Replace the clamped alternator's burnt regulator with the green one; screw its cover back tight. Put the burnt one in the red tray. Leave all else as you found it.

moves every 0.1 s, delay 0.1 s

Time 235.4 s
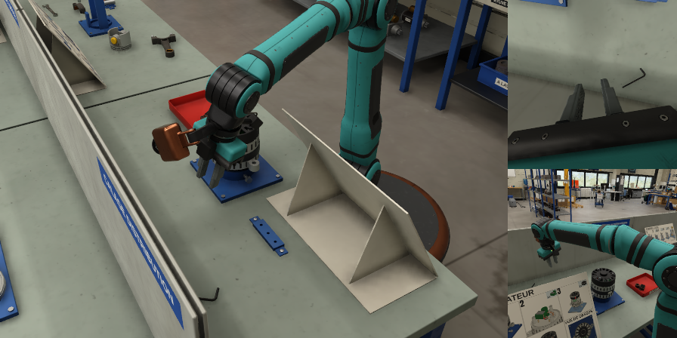C538 R472675464472596505578526443028

R500523464517446502500
R500526463518447501500
R499527463519447501500
R500529463519447501500
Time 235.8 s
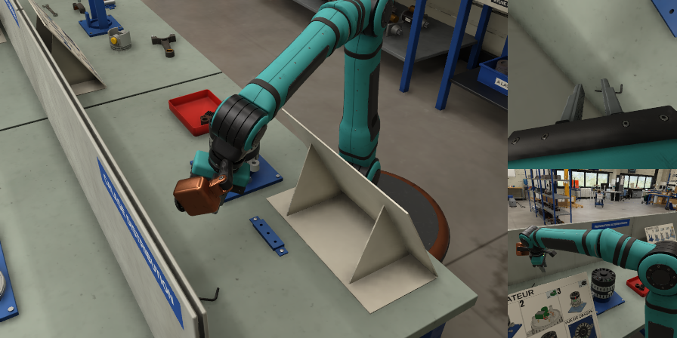C538 R471684451467594506594533508028

R500529463520447501500
R500529463521448501500
R500529463522449501503
R500529464522449501500
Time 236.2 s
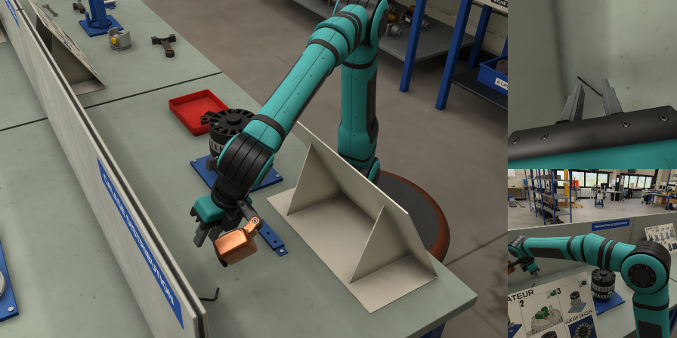C538 R471694438461592506568524569028

R500526468520454500500
R500521474517463500500
R500513483512475500500
R500506491506487500500
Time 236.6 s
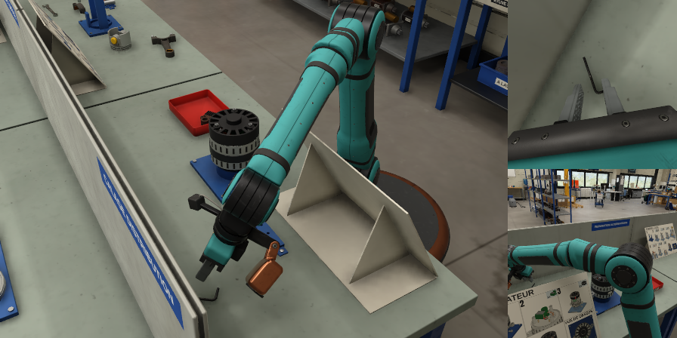C538 R471704427457590507523503597031

hold
hold
hold
R500508502500500500495
R499517502500499500489
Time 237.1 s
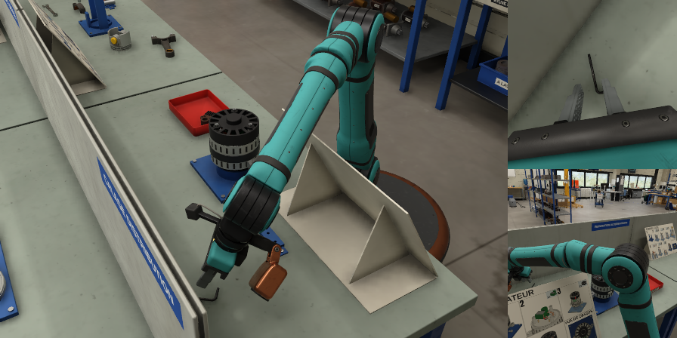C538 R471705425457590507516500599031

R498529502
R497534502
R498531501
R499524502
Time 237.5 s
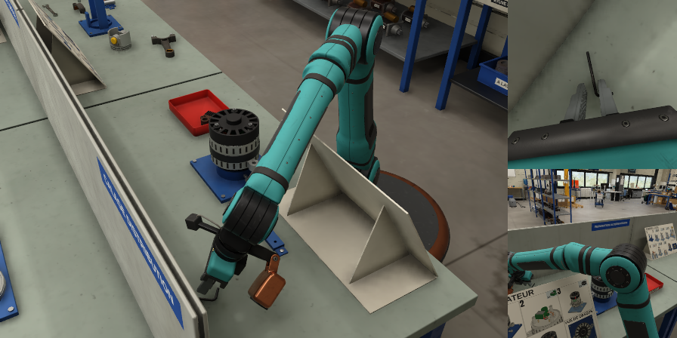C538 R470713425457590507515500599020

R500516501
R501512502
R501508501
hold
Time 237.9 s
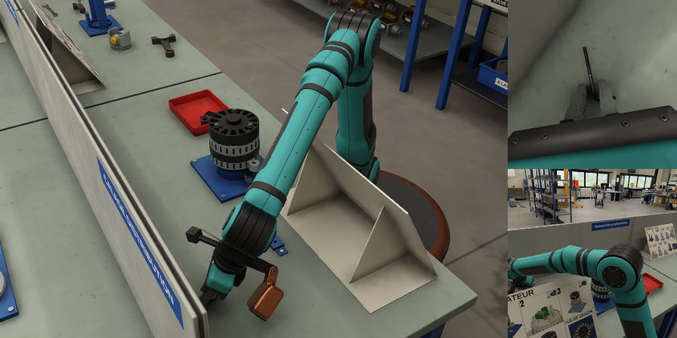C538 R469721425457590507515500599020

hold
R500499501500500500480
hold
hold
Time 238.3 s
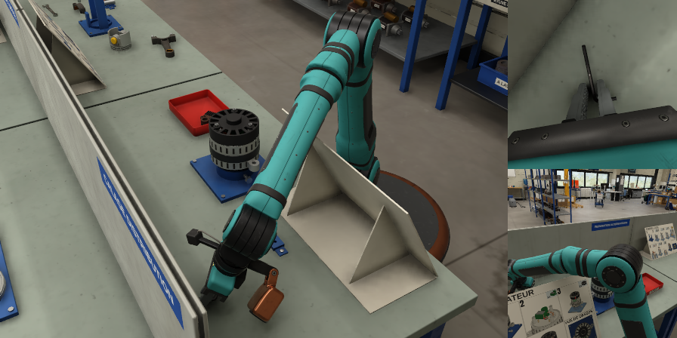C538 R470722425457590506515500599006

hold
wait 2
R501488501
R501476503499500500500
R502462510496502499500
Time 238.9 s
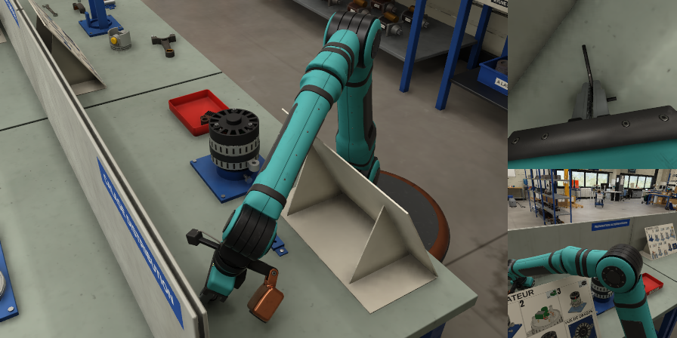C538 R469722425457590507515500599005

R503455520492504498500
R504451531488507497500
R505448538485508495500
R506446544483510494500
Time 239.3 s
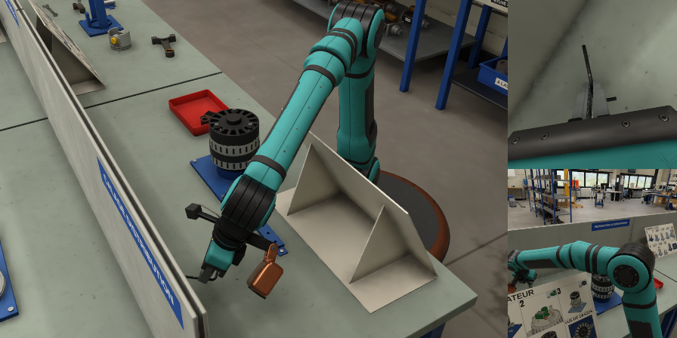C538 R470708431459591501519507598005

R506444548482510492500
R507443551482511491500
R507442552481512491500
R507442554481513490500
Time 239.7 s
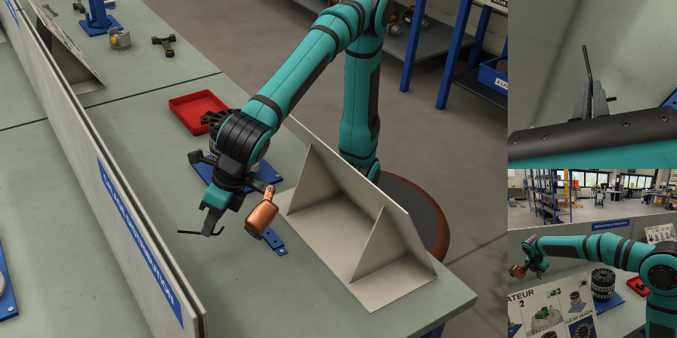C538 R472689446466593486532525592005

R507444555481513489500
R507447558480513487500
R508451560480513486500
R508461558481512486500
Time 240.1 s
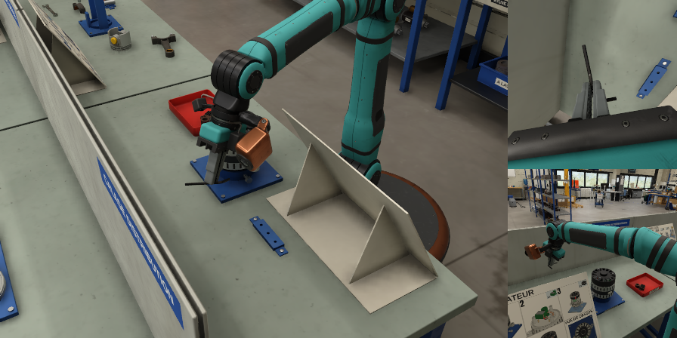C538 R474670465475592469549539578005

R507471553483511488500
R505484539488508490500
R503491527492506493500
R503497522494505494500
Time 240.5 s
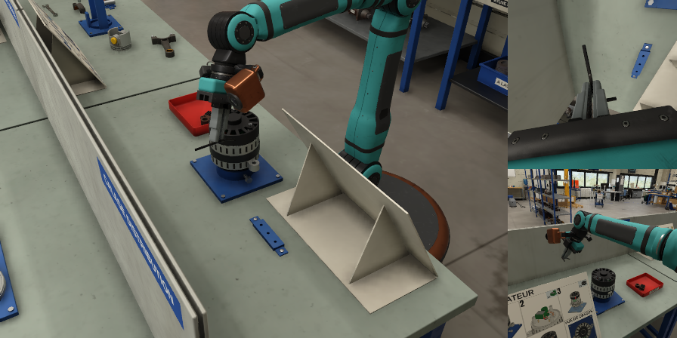C538 R477659483484586452565546561005

R504498526492505493500
R506497541488508489500
R508496555484510484500
R508496563482512481500
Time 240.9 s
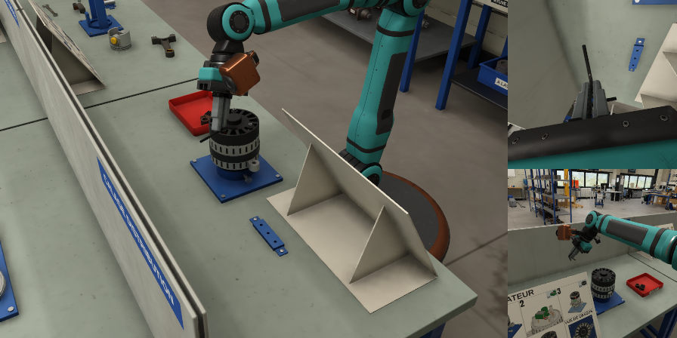C538 R478658493489583445573545552005

R508496564482511480500
R507497558485510481500
R506497549488508484500
R505498536491505488500
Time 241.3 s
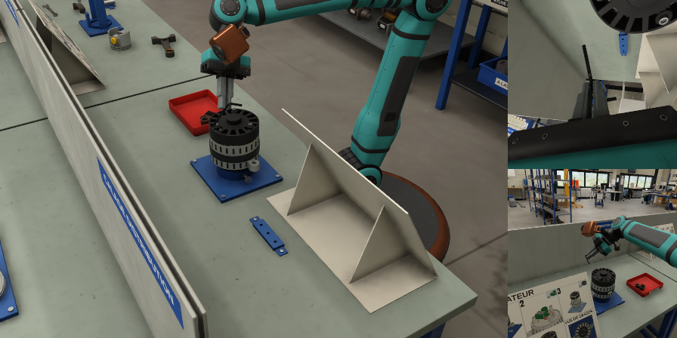C538 R480657514498570429588535532005

R504499524494503491500
R504499523494502491500
R504498530493504489500
R506498542490505485500
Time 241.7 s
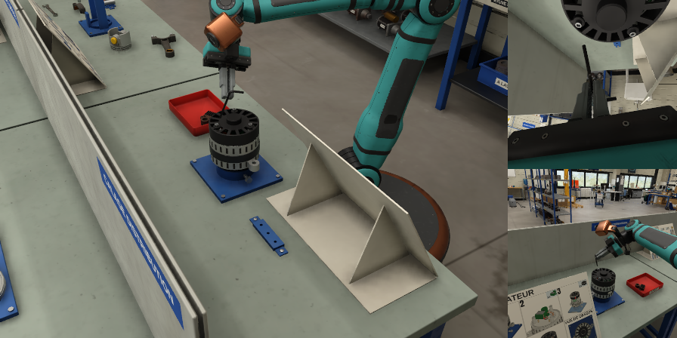C538 R481657525503563422594526524005

R507498550488506482500
R506500550488505482500
R505502545490504483500
R504507531493502488500
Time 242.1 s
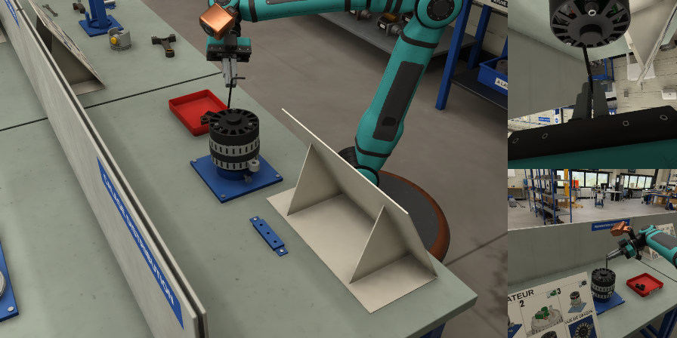C538 R483656540508551414598510515005

R503511517
R502512506499500497500
hold
hold
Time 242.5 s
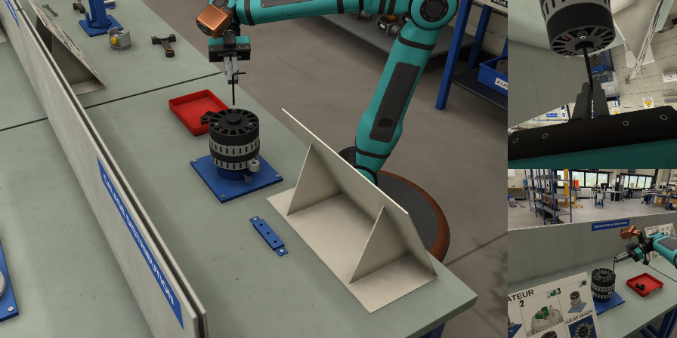C538 R484660548511544411599500512005

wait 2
R501500499
R502502498
R502502498
R502502499
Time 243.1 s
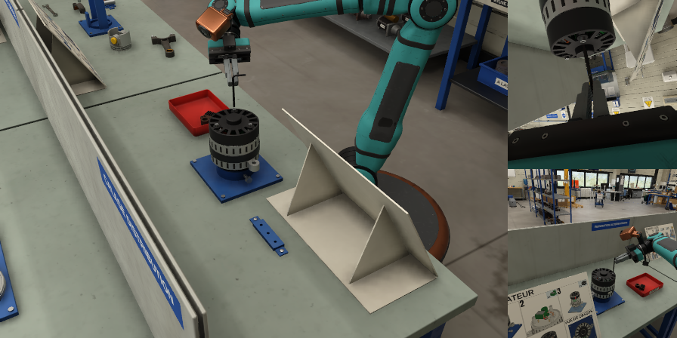C538 R484661548511544411599500512005

R501502500
R501502500
R501502500
R501501500
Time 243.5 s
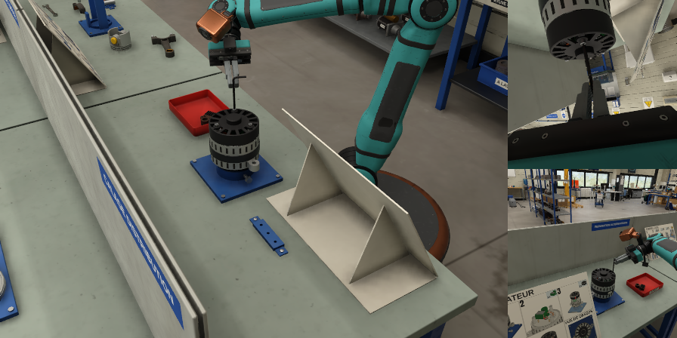C538 R484662548511544411599500513005

R501501500
R501502500
R501503500500500500500
R501499500
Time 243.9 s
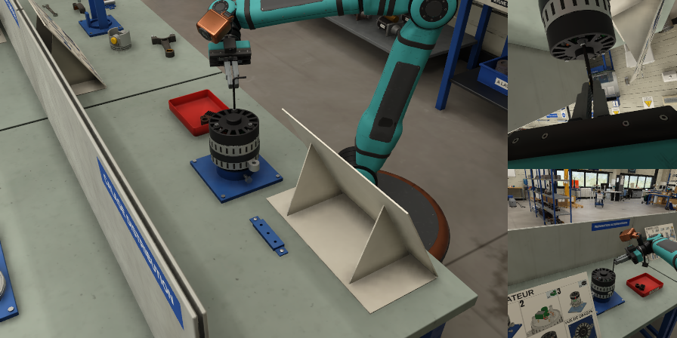C538 R484662548511544411599500513005

hold
hold
hold
hold
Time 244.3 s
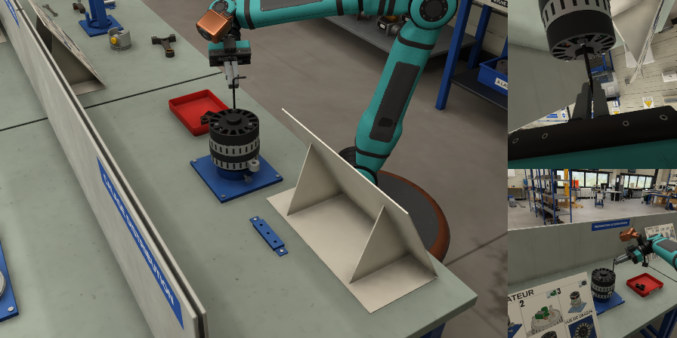C538 R484662548511544411599500513005

hold
R501495500
R501492500
R501492500
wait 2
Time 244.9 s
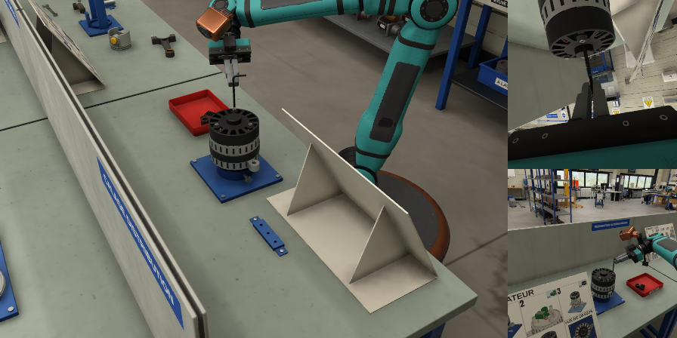C538 R484660548511544411599500512005

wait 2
R501501500
R501502500
R501503500
R501502500
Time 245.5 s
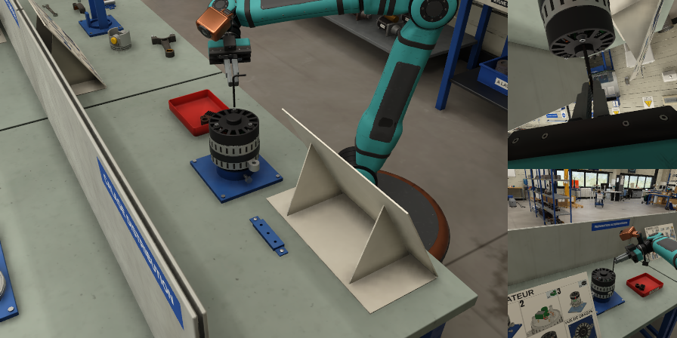C538 R484661548511544411599500513005

R501502500
R501502500
hold
R501501500
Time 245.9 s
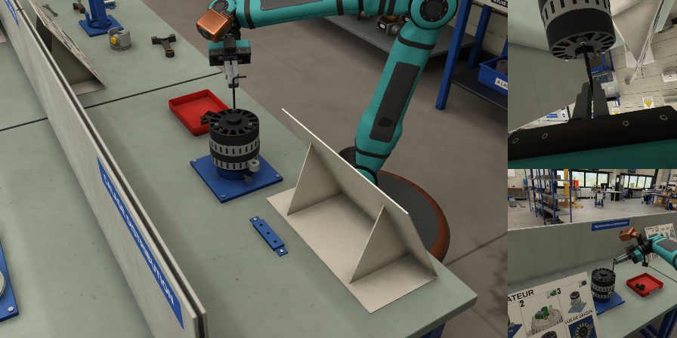C538 R484662548511544411599500513005

R501501500
R501502500
hold
R501499500500500500500
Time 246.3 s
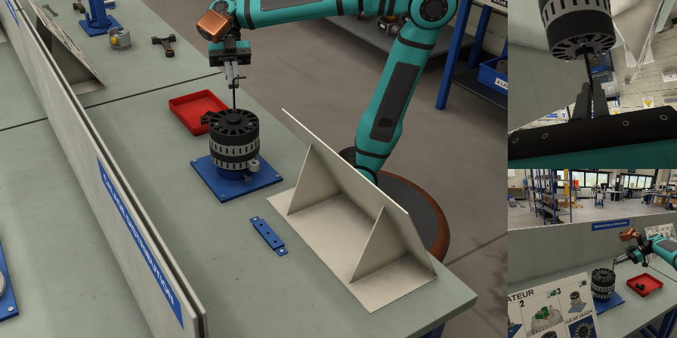C538 R484662548511544411599500513005

hold
hold
hold
hold
